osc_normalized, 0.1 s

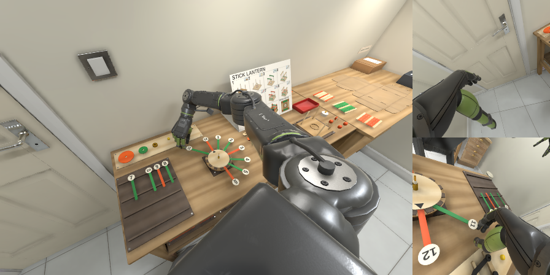R 507 -287 30, -2 6 -100, -41 91 6, 18, tips 15 30 125, 23 63 126, 6 63 125, -10 40 66, -22 39 59. L 325 494 344, 0 0 -100, -100 0 0, 96, tips 15 12 123, 21 -106 124, 4 -106 125, -13 -107 122, -28 -104 102. Base. Head -41 48. Camera 82 -51 607, 50 -44 -74, -66 -75 0

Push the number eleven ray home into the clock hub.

[-0.007, -0.002, -0.001, 0.000, 0.000, 0.000, 0.63, 0.000, 0.000, 0.000, 0.000, 0.000, 0.000, 0.000, 0.000, 0.000, 0.000, 0.000, 0.000, 0.000, 0.000, 0.000, 0.003, 0.002, -0.002, 0.000, 0.000, 0.000, -1.00, 0.000, 0.000, 0.000, 0.000, 0.000, 0.000, 0.000, 0.000, 0.000, 0.000, 0.000, 0.000, 0.000, 0.000, 0.000, 0.000, 0.000, 0.000, 0.000, 0.000]
